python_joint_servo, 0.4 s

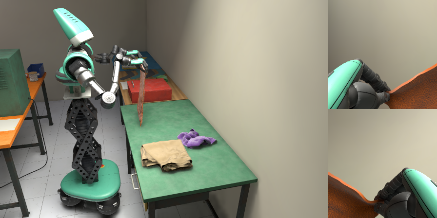R joints 38 37 -32 138 7 -90 47, 477 -134 1275, 57 0 -82, 82 -1 57, 0, tips 15 38 125, 21 52 126, 4 48 126, -12 47 121, -27 49 110. L joints 56 46 -50 136 13 -89 62, 481 110 1277, 57 0 -82, -82 1 -57, 0, tips 15 -42 125, 21 -52 126, 7 -49 126, -13 -47 122, -28 -49 110. Torso joints 423. Base. Camera 134 -1943 1841, 23 87 -43, 97 -25 1
right.servo_j([0.656, 0.640, -0.553, 2.407, 0.121, -1.574, 0.813])
right.gripper.move(0.000)
right.move_thumb(0.015, 0.038, 0.125)
right.move_index(0.021, 0.052, 0.126)
right.move_middle(0.004, 0.048, 0.126)
right.move_ring(-0.012, 0.047, 0.121)
right.move_little(-0.027, 0.049, 0.110)
left.servo_j([0.972, 0.798, -0.876, 2.370, 0.230, -1.550, 1.086])
left.gripper.move(0.000)
left.move_thumb(0.015, -0.042, 0.125)
left.move_index(0.021, -0.052, 0.126)
left.move_middle(0.007, -0.049, 0.126)
left.move_ring(-0.013, -0.047, 0.122)
left.move_little(-0.028, -0.049, 0.110)
torso.move(0.423)
base.move(0.000, 0.000, 0.000)

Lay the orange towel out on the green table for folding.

right.servo_j([0.628, 0.633, -0.578, 2.299, 0.077, -1.448, 0.818])
right.move_thumb(0.020, 0.075, 0.105)
right.move_index(0.019, 0.027, 0.114)
right.move_middle(0.005, 0.036, 0.119)
left.servo_j([0.938, 0.780, -0.911, 2.260, 0.161, -1.436, 1.083])
left.move_thumb(0.020, -0.080, 0.104)
left.move_index(0.019, -0.028, 0.114)
left.move_middle(0.005, -0.038, 0.119)
left.move_little(-0.028, -0.050, 0.110)
